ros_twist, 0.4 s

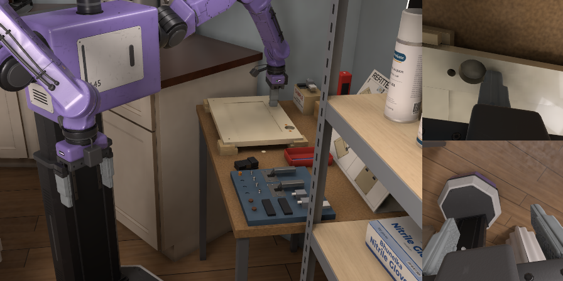R 340 -252 980, 0 0 -100, -1 -100 0, 94. L 128 735 833, -1 0 -100, 77 -64 -1, 0. Base. Camera 1145 -757 1548, -60 67 -44, 74 67 1

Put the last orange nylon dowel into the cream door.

right_twist: {linear: {x: 0.000, y: 0.001, z: 0.000}, angular: {x: 0.00, y: 0.00, z: 0.00}}
right_gripper: {position: 0.094}
left_twist: {linear: {x: 0.054, y: -0.118, z: 0.085}, angular: {x: 0.00, y: 0.00, z: 0.00}}
left_gripper: {position: 0.015}
cmd_vel: {linear: {x: 0.000, y: 0.000}, angular: {z: 0.000}}
